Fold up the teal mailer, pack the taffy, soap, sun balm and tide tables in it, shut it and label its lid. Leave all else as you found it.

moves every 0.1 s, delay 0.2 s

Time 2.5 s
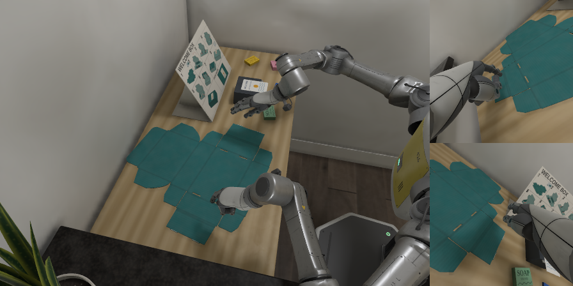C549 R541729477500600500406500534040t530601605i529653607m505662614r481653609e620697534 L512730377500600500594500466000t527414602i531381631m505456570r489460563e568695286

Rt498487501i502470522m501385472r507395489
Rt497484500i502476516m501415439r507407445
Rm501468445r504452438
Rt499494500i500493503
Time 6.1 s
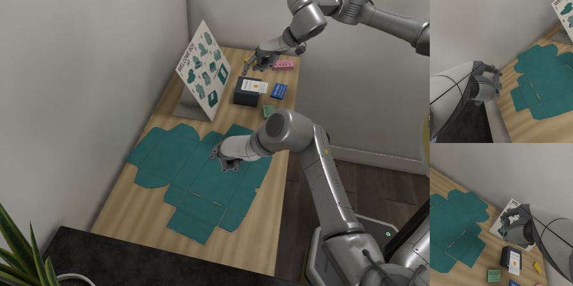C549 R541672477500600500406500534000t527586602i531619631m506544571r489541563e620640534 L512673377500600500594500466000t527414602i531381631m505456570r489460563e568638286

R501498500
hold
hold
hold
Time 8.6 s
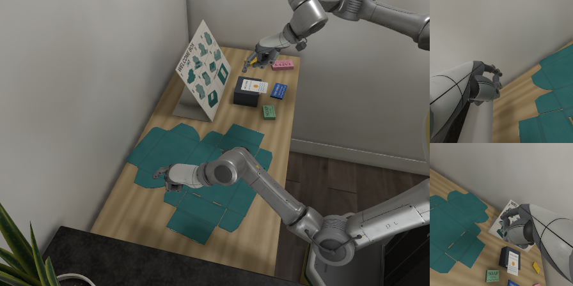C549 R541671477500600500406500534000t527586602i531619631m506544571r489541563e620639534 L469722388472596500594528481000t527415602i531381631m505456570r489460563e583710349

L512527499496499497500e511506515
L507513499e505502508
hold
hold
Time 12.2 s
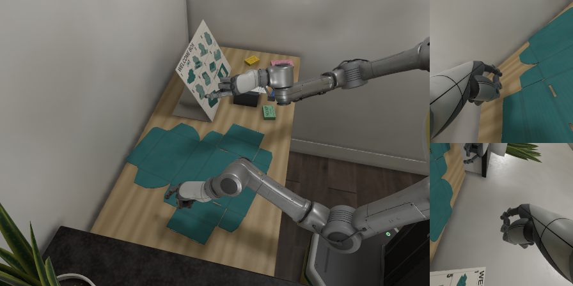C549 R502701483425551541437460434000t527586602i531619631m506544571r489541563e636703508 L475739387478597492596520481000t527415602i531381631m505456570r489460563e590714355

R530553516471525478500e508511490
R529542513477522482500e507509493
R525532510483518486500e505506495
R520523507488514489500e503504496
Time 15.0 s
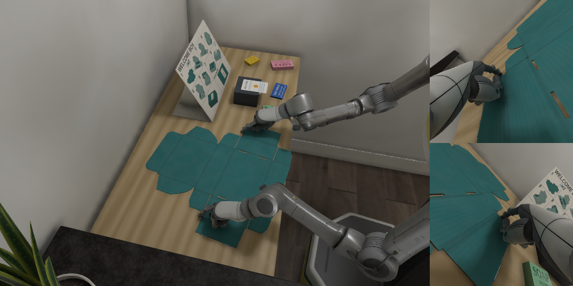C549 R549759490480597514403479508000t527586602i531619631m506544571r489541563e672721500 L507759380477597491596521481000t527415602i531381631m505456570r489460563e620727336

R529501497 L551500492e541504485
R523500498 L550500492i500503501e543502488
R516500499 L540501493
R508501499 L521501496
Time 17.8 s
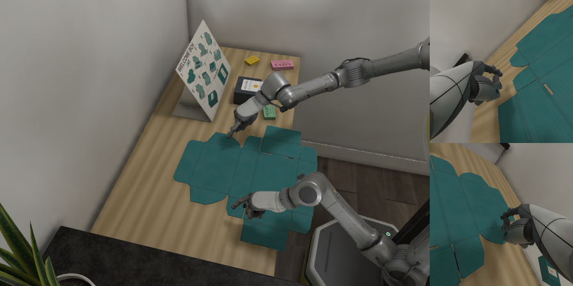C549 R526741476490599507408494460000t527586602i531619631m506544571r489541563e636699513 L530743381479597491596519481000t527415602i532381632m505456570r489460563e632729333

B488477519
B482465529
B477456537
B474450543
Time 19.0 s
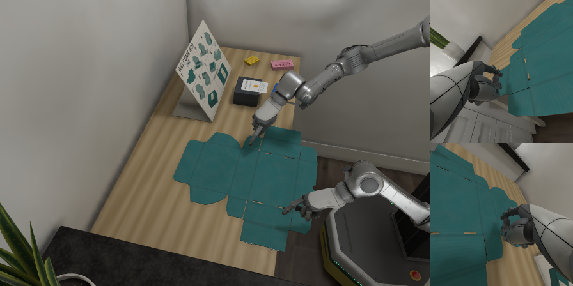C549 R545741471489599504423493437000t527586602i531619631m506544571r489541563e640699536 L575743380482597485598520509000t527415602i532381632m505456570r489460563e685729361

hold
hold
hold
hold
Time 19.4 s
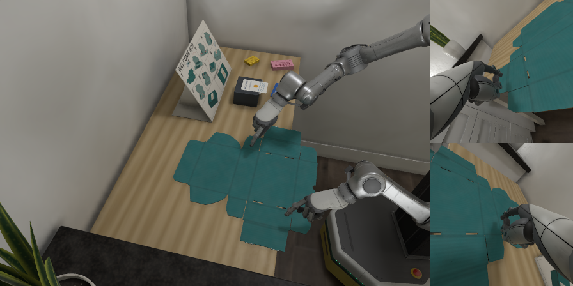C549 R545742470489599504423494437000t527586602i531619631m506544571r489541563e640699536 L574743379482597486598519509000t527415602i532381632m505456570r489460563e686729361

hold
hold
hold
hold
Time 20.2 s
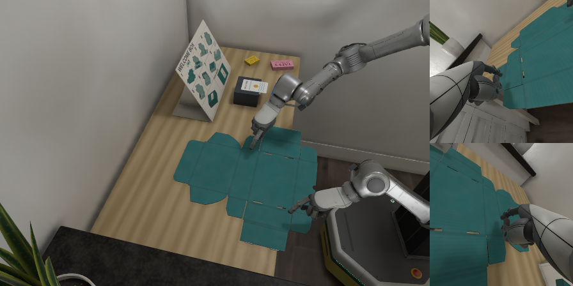C549 R540749467488599502439494421000t527586602i531619631m506544571r489541563e635695535 L585745387482598500597518514000t527415602i532381632m505456570r489460563e694729361

R494519496499490501500 L543510529531496499500e550494498
R499513499 L542510529531495499500e550491497
R501507500500500500500 L540517528529496499500e550489502
Ri500499501 L533526526526496499500e543488502
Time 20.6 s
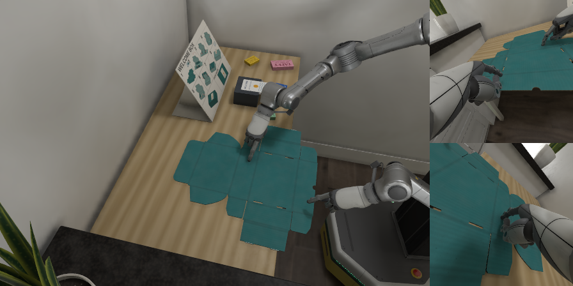C549 R538756466487599499450492414000t527586602i531620630m506544571r489541563e630691531 L603750402482589542596507526000t527415602i532381632m505456570r489460563e716727360

L517537520519497502500e527492500
Ri501497502 L501542515513497506500e510498502
L487532512512497511500e499503511
Ri501497501 L479514510512497514500e494505519
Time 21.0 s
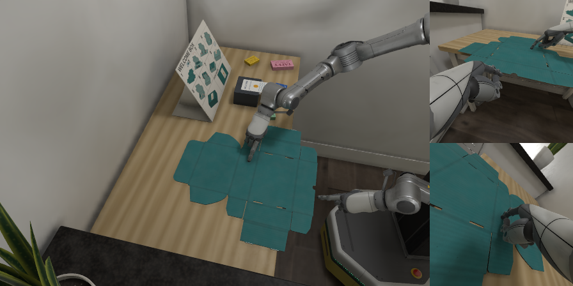C549 R538756466487599498450491414000t527586602i531620631m506544571r489541563e630692530 L609763410477576561595504532000t527415602i532381632m505456570r489460563e729723361

R502505500i501498501 L482486506508497510500e494504512
L490463503e496501500
Ri500497501 L493453502501500501500i500500499
L491451502
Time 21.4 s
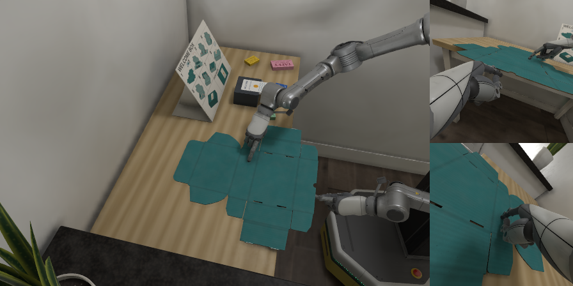C549 R538756466487599497450491414000t527586602i531621631m506544571r489541563e630692531 L602756414465564568593512536000t527415602i531382632m505456570r489460563e727725365

Ri500496501 L487452503i500498499e479505488
L482454504i501497499e471506489
Ri501496501 L478456505i501497499e464507494
Ri501495502 L475458507e458508499
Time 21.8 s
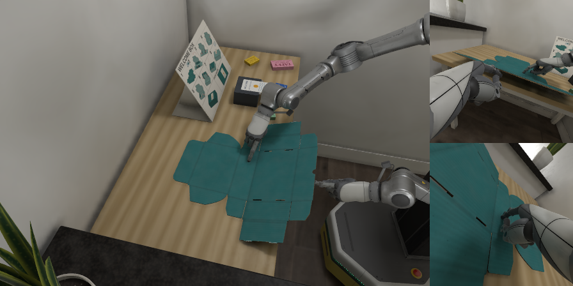C549 R538756466487599497450491414000t527586602i531620630m506544571r489541563e630692531 L595736415465564569593512536000t527415602i530382631m505456570r489460563e719726360

L471461508e453508502
Ri501494502 L470464508i502498499e451505504
L477471506e461502503
L490477502e476501501
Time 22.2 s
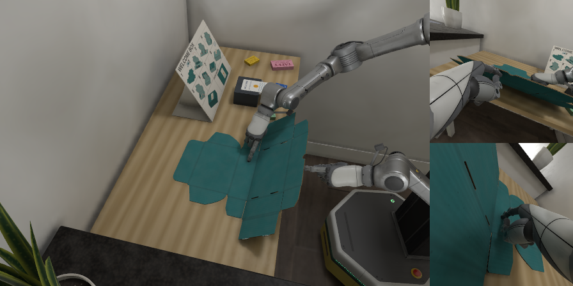C549 R538756466487599497450491414000t527586602i531620630m506544571r489541563e630692531 L584722419465564569593512536000t527415602i530382631m505456570r489460563e699729361

L509474497e493500497
Ri500494503 L522470494e503499495
Ri500493503 L518479495e503499496
L506492498499501501500i500501500e498499496
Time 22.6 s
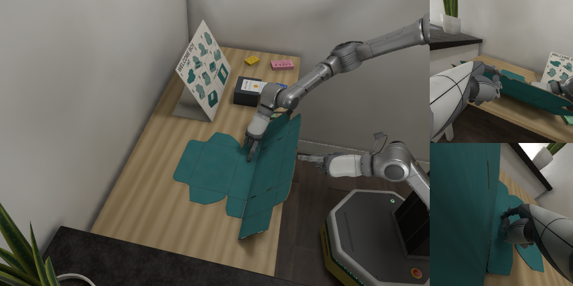C549 R538756466487599497450491414000t527586602i532620631m506544571r489541563e630692531 L587709418465564569593512536000t527415602i532380630m505456570r489460563e695729360

L489499500495504502500i499501501e482498489
L476502501490507503500i499501501e465494480
Ri500492503 L471508498483512505500
L471516496478516508500
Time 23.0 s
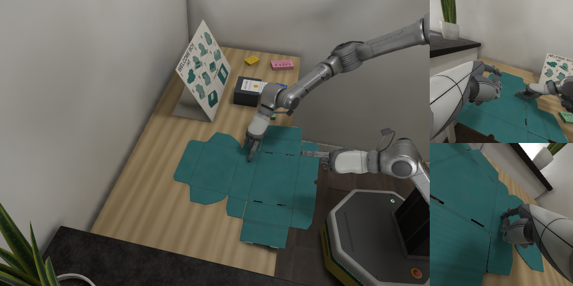C549 R538756466487599497450491414000t527586602i532620631m506544571r489541563e630692531 L581709418468570564594519527000t527415602i531381631m505456570r489460563e687728356

Ri499492503 L478524493476517509500
L486528491477516508500
Ri498493502 L493519494486510505500
L498507497
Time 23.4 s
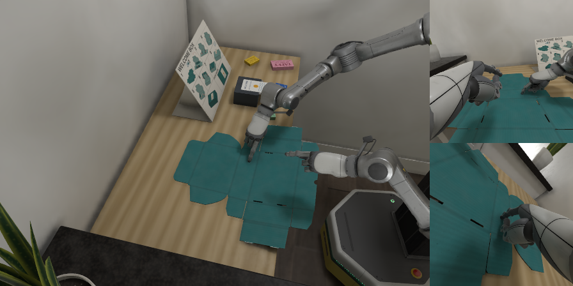C549 R538756465487599497450491414000t527586602i532619631m506544571r489541563e630692531 L572720414472585545594534495000t527415602i531381631m505456570r489460563e674720339

L501501500
Ri499493502
hold
hold
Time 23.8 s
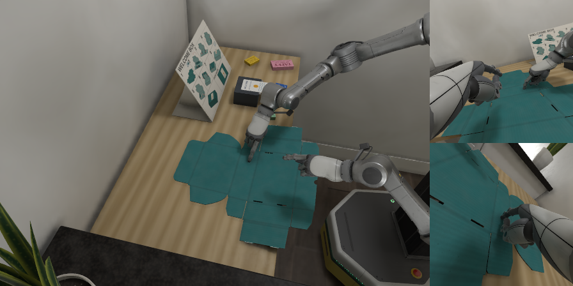C549 R538756465487599497450491414000t527586602i531619631m506544571r489541563e630692531 L572721414472585544594535493000t527415602i531381631m505456570r489460563e673719337

Ri499492503 L501499501
L501499502
hold
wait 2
L495513497489508503500
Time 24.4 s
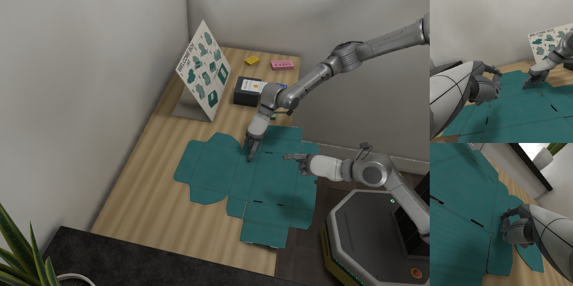C549 R538756465487599497450491414000t527586602i531619631m506544571r489541563e630692531 L572721414472585544594535494000t527415602i531381631m505456570r489460563e673719337

L490527493479515507500
Ri499491503 L486531491476517508500
L486530492476518508500
L486528493476518508500
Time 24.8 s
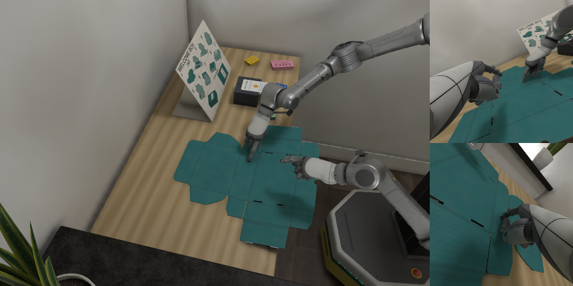C549 R538756465487599497450491414000t527586602i531619631m506544571r489541563e630692531 L568730411471592527587537469000t527415602i531381631m505456570r489460563e667713330

L485528495477517508500
L483531498480515507500
R502503501 L483533501484512505500
R503493501 L488530502491506503500
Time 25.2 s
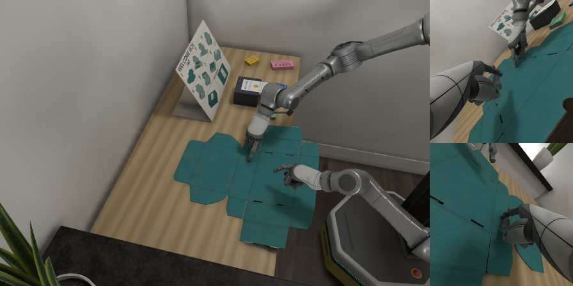C549 R538756465487599497450491414000t527586602i531619631m506544571r489541563e630692531 L561744408464593503571530437000t527415602i531381631m505456570r489460563e656706326

R504482502 L494524502497502501500
R505472501 L500520501e501506508
R507470502500502499500i501505498 L502517500e503506507
R513480506492514495500i501507498 L503514500e504506507
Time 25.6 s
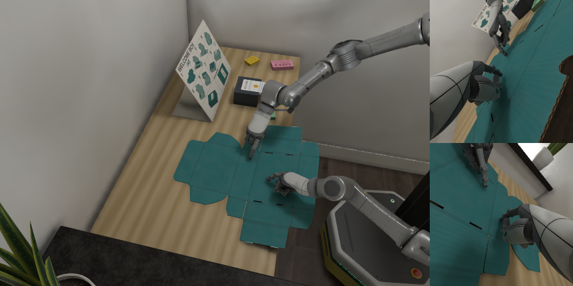C549 R539748466488599499449493414000t527586602i530611634m506544570r489541563e630690534 L557756408462592498567526430000t527415602i531381631m505456570r489460563e654707329

R519491511484527491500i501507498 L503510500e503504505
R522495511480533490500 L502506500e500502503
R521494510479535490500 Le498501502
R518494507479535490500 Li502503501
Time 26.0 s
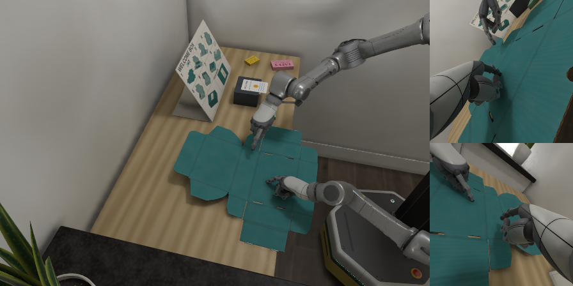C549 R547743469496598479419484443000t527586602i531618631m506544570r489541563e642698540 L558759408461592499566527430000t527415602i529378630m505456570r489460563e656709331

R515494505479535490500 Li503504501
R510494505480535489500 L501503500i503505501
R506494504480535489500 Li503506502
R501495503479535490500
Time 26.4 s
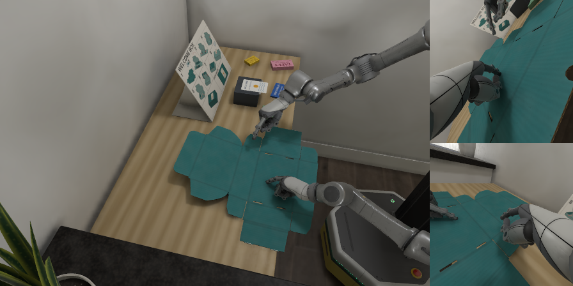C549 R552740470492588452401489496000t527586602i531618631m506544570r489541563e659714532 L557760408460592499566528430000t527415602i530378629m505456570r489460563e656709331

R497496504479535490500e517520455
R493494504480535490500e506510471 Li503506502
R490494504479534490500e497502488 Li503507503
R486496502474529492500e496499495 Li503508503
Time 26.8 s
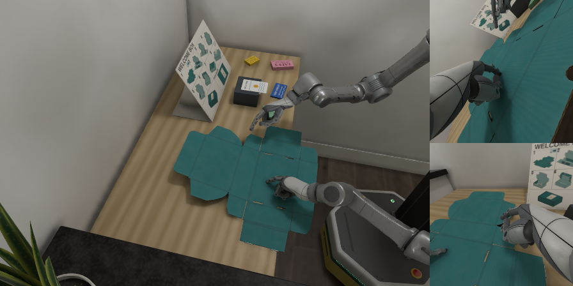C549 R550737471477574437409508541000t527586602i531618631m506544570r489541563e667723517 L557760408460592499566528431000t527415602i531378630m505456570r489460563e656709331

R484499501469525494500e497499498
R483501501466523496500e499500499 Li503509503
R483501503465522497500e500501498
R482501505464521498500e499500498 Li503509503
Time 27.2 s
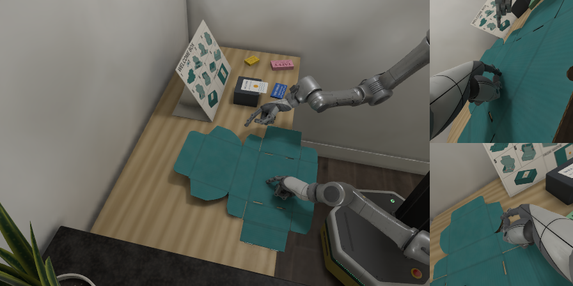C549 R541735471453540422436545562000t527586602i531618631m506544570r489541563e666722516 L557759408460592499566528431000t527415602i531379630m505456570r489460563e656710331

R482501506464521498500e498499498 Li502510503
R482501508465522497500e498502485 Li502510504
R482501509465522497500e499505465 Li502510504
R483501510465522497500e499504453 Li502510504
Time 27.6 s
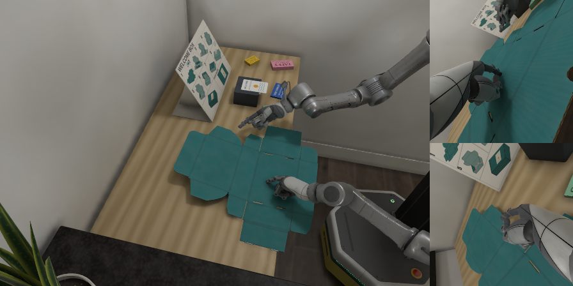C549 R533734474432506427454574549000t527586602i531618631m506544570r489541563e666723513 L557759408460592499566528431000t527415602i531380630m505456570r489460563e656710331

R484502511467520497500
R491502507480513498500 Li503509503
R498501503493505499500 Li502511503
hold
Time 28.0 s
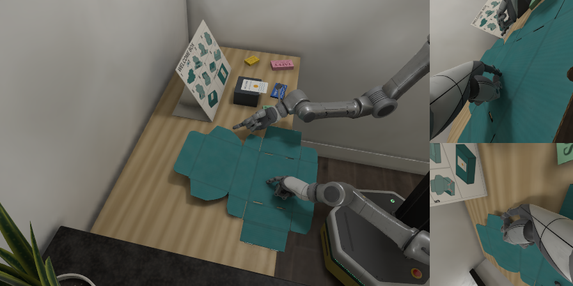C549 R526734478415481451466592522000t527586602i531618631m506544570r489541563e665724497 L557759408460592500566528431000t527415602i531380631m505456570r489460563e656710331

Li502510503
Li502511503
hold
hold
R501498501
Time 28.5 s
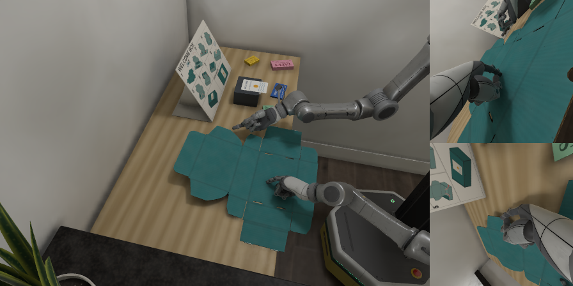C549 R526734479415481452467592522000t527586602i531618631m506544570r489541563e665724496 L557759408460592499566528431000t527415602i531380630m505456570r489460563e656710331

Li502512504
hold
hold
R500510500499502499500 L502505500
R499520500497504497500e497499493
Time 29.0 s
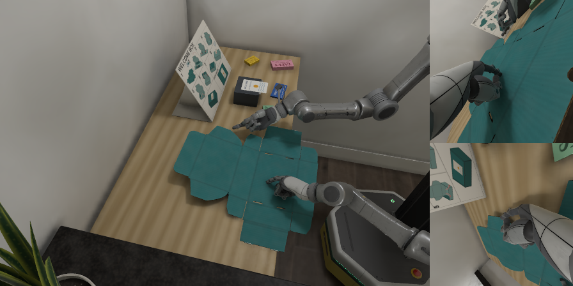C549 R526734479415481452467592522000t527586602i531618631m506544570r489541563e665724496 L557759408460592499566528431000t527415602i531380631m505456570r489460563e656710331

R495516498e493498498
R491506496e488495500 L502506500i502513504
R484500493e482492497
R480499491e477489497
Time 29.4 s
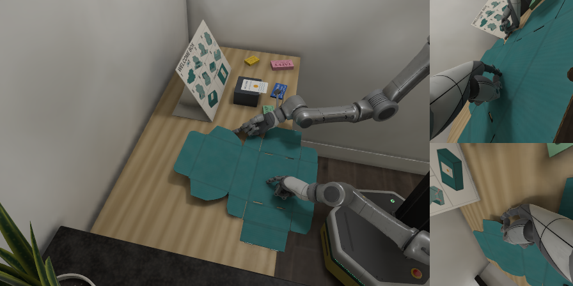C549 R523740478412482455470593521000t527586602i531618631m506544570r489541563e663723494 L557759408460592500566529431000t527415602i531380631m505456570r489460563e657710331

R482499492e479489497
R488497494501499501500e485492498
R499485493506494507500e497500511
R509471492511488515500e506504531 L502505500i502514504
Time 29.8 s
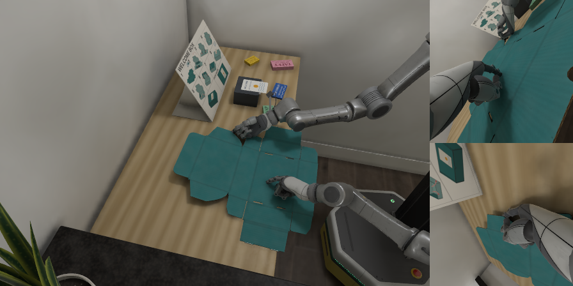C549 R516739474413482454469593521000t527586602i531619631m506544570r489541563e655719493 L557759408460592500566529431000t527415602i531380631m505456570r489460563e657710331

R516468494515481517500e505499560
R521471495518476516500
R529475495519475514500i500499500
R535475493519478513500
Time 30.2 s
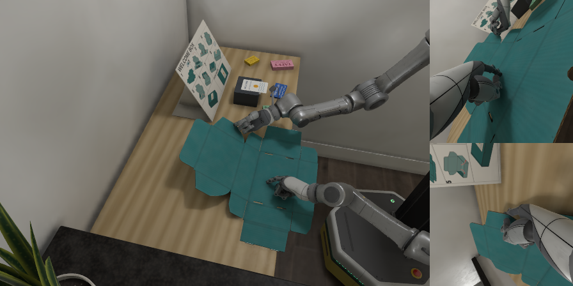C549 R522727470432477430444578529000t527586602i531619631m506544570r489541563e657718515 L557759408460592500566529431000t527415602i531381631m505456570r489460563e657710331

R540478490519482512500
R542482488520486511500
R544486486520491511500e519498523
R545491484519495511500e526507508
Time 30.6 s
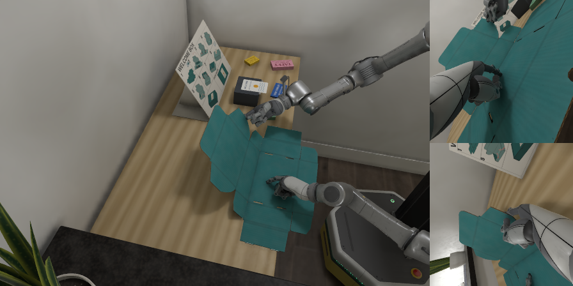C549 R542718465457494410423555533000t527586602i531620630m506544570r489541563e662713538 L557759408460592500566529431000t527415602i531381631m505456570r489460563e657710331

R545498482515499511500i500497501e536519490
R544504481510503511500e546528473
R544510481505505510500
R543515482501506510500i499497501
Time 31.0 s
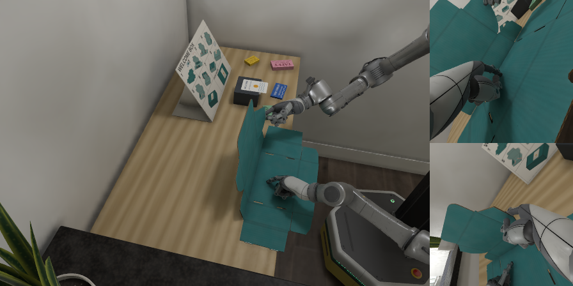C549 R559718459457506410417537542000t527586602i532620630m506544570r489541563e677720535 L557759409460592500566529431000t527415602i531382631m505456570r489460563e657710331

R541521483498507511500 Li501513503
R538527484496506512500i499497502
R534532486494504513500i499496502
R528532489494503512500i499497502
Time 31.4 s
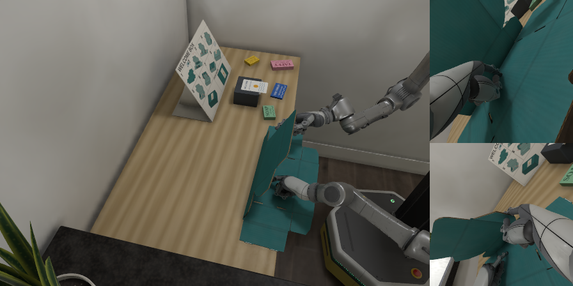C549 R576726452448498415417524550000t527586602i532619631m506544570r489541563e705730508 L557759408460592500566529431000t527415602i531382631m505456570r489460563e657710331

R513516494i498497501 Li501513504
R496495501500500498500
R477477508503497490500
R464468513505495485500i499499500 Li501512504
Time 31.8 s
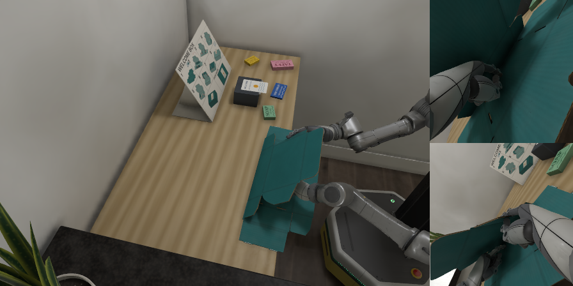C549 R580731450447491416416520551000t527585602i531617632m506544570r489541563e714730493 L557759408460592500566529431000t527415602i531382631m505456570r489460563e656710331

R456469517504493485500e426487584
R453475518502492487500i499501500e422475574
R450482518497492488500e426466562
R450488521492493488500i500501500e434462549 Li501510503
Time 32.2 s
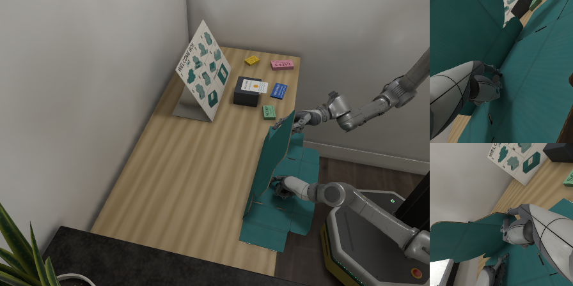C549 R564720456454504411417533545000t527585602i530617631m506544570r489541563e686725526 L557759408460591500566529431000t527415602i531383632m505456570r489460563e657710331

R456494524487497487500e452467533
R466498528485502486500i501500500e470475523
R490498537488505482500e491477531 Li501510502
R510501544492507478500i501501500e506476540 Li501509502
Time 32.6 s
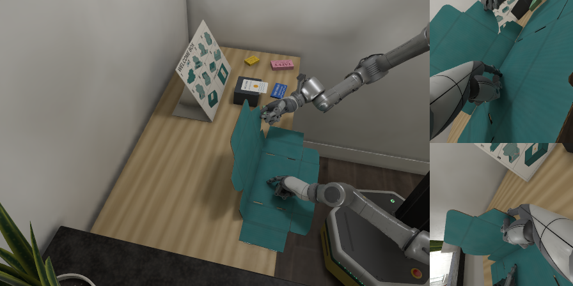C549 R545717466459496409423555532000t527585602i530618631m506544570r489541563e664711543 L557759408460591501566530431000t527415602i531383632m505456570r489460563e657710331

R513521534494507476500
R506540517495506476500
R501532505497504485500 Li502510503
hold
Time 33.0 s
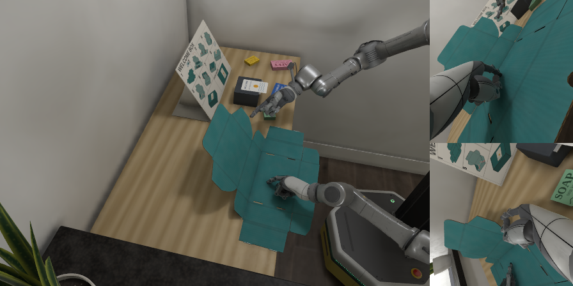C549 R548726480449502414451581531000t527585602i531619631m506544570r489541563e666704554 L558759408460592500566529431000t527415602i530382631m505456570r489460563e657710331

R501501499501500499500
Li502510503
hold
hold
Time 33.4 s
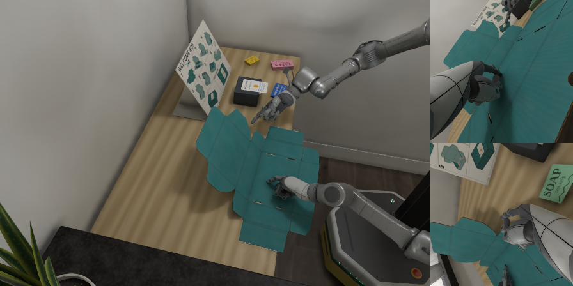C549 R548729481448504414455583531000t527585602i531619631m506544570r489541563e665704553 L557759408460592500566529431000t527415602i531382631m505456570r489460563e657710331

hold
R500500500 Li502510504
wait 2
R506515499498501495500 Li503509503
R510529497497501491500
R503525488497501490500 Li503508503
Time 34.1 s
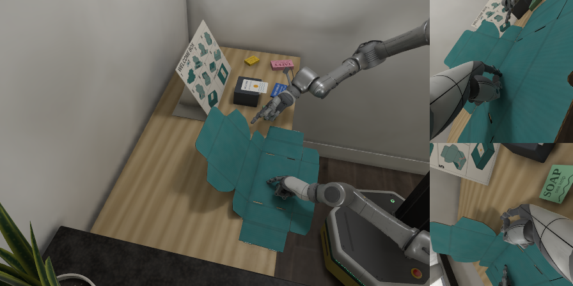C549 R549733480448505415459586530000t527585602i531619631m506544570r489541563e666705553 L557759408460592500566529431000t527415602i531382632m505456570r489460563e657710331

R494513479498501491500e487510478 Li503508502
R499498479499501493500 Li502509502
R510486482499501495500
R518478482i500501499e510512487
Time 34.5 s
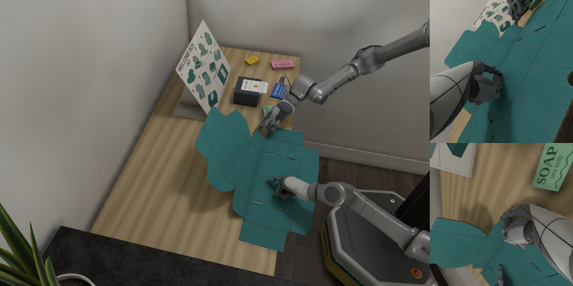C549 R549738474448508415469591528000t527585602i531619631m506544570r489541563e664708547 L557759408460592500566529431000t527415602i532381631m505456570r489460563e657710331

R521476479i500501499e515521476
R515479472e509521468
R505483465i499497501e497515466
R494491462e490513459
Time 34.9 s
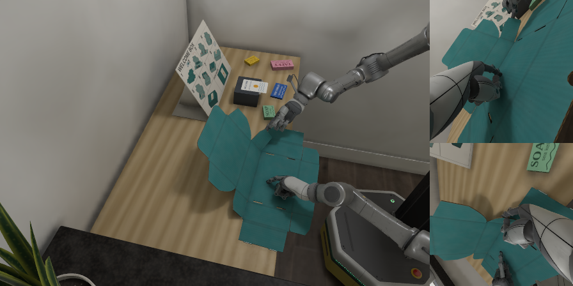C549 R556728463447509416471592528000t527585602i532622630m506544570r489541563e668716538 L557759408460592500566529431000t527415602i531381631m505456570r489460563e657710331

R488498465i499495502e488511459
R493499481e493505477 L501505499497501498500i502510504
R501499501i500496501 L499505499496503498500
R508501524 L495503498492512498500
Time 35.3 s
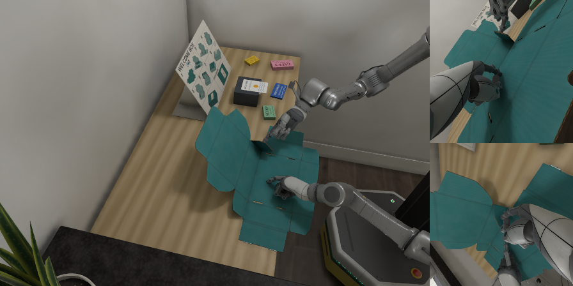C549 R553727451447509415471592528000t527585602i531619631m506544570r489541563e665720524 L557759408460592500566529430000t527415602i532380631m505456570r489460563e656709331

R512503539 L490502496489520498500
R518504535i500501500 L487502494487524498500
R526502521501500501500i500502500e525500521 L487502494486525497500
R539501500510498504500i500502500 L486502496486526497500i505508502
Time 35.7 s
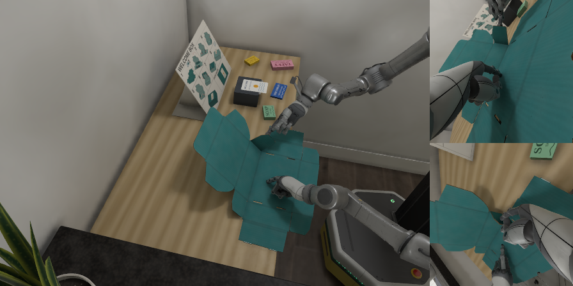C549 R560728465447509416471591528000t527585602i531617631m506544570r489541563e672719533 L553757407458591501541520411000t527415602i529382632m505456570r489460563e642695323

R549501482520497507500 L486503498486526497500i506508502
R548506467524497509500 L487504499486525497500
R541513459525497510500e518515470 L488504499485522498500
R538518455527496510500e513513467 L491505497488514498500i508506501
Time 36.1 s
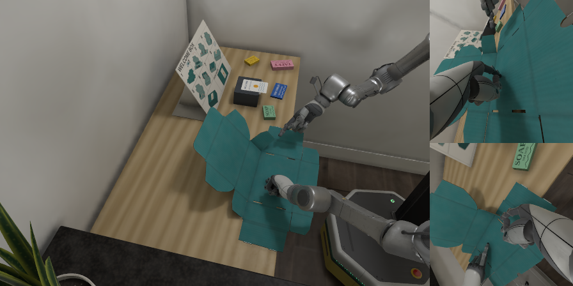C549 R579731456448528419461576552000t527585602i531618631m506544570r489541563e685723530 L546755407459591505505508400000t527415602i526382632m505456570r489460563e617664326

R538520454528496510500e513511465 L497506497491505498500i510507501
R539520454528496511500e512509465
R541521453528496511500e509508466 Li509510503
R541524455529496511500e506506466
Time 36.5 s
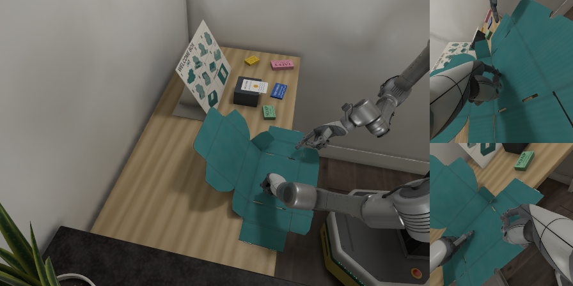C549 R594739439447550431449546573000t527585602i531618631m506544570r489541563e690728516 L544754406460592504497503400000t527415602i529380630m505456570r489460563e607650334

R539525457530496511500e503504465 L503508499i509511503
R535529458526496510500e502502464 Li509512504
R528533460520496508500e500501465
R507537471511498504500e492499472 Li509513504
